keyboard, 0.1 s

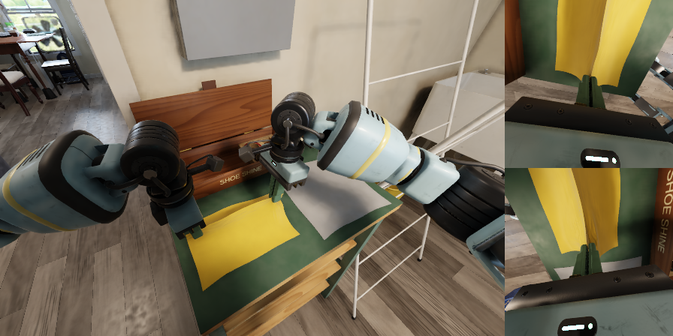R 55 367 329, -10 99 -4, -49 -1 87, 3. L -118 368 233, 9 99 5, 49 0 -87, 2. Base. Head -4 40. Camera 442, 0 65 76, 100 0 0

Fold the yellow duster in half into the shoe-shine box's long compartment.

R> a4 r20 w7 i1 z3 L> a3 r19 w7 i1 x2
